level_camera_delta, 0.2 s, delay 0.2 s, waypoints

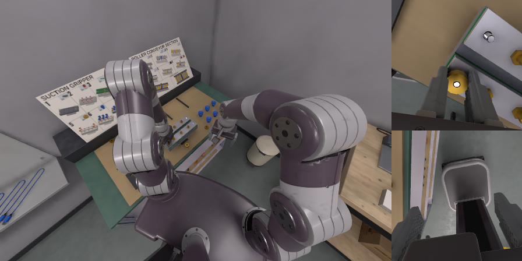R 124 567 318, 0 100 0, 92 0 -38, 94. L -163 669 359, 0 100 -1, 38 1 93, 25. Base. Camera 1629, 0 83 55, 100 0 0

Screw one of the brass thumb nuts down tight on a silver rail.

R499500500500500500500 L499499500500592500475 B500500500
